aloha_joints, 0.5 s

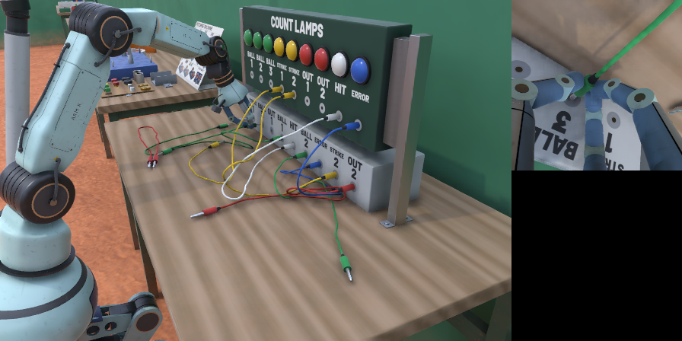R joints -28 15 85 -24 49 -56, 577 218 45, 40 -3 -92, -7 100 -6, 5, tips 0 -22 145, 1 1 144, -8 0 146. Torso joints 18. Base. Camera 113 -923 473, 35 83 -43, 91 -41 -3
[-0.489, 0.257, 1.492, -0.425, 0.853, -0.971, 0.03, 0.000, -0.022, 0.145, 0.001, 0.001, 0.144, -0.008, 0.000, 0.146, 0.018, 0.000, 0.000, 0.000]

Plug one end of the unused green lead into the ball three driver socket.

[-0.483, 0.273, 1.466, -0.419, 0.858, -0.983, 0.21, 0.000, 0.003, 0.131, -0.029, -0.016, 0.115, 0.028, -0.016, 0.114, 0.018, 0.000, 0.000, 0.000]
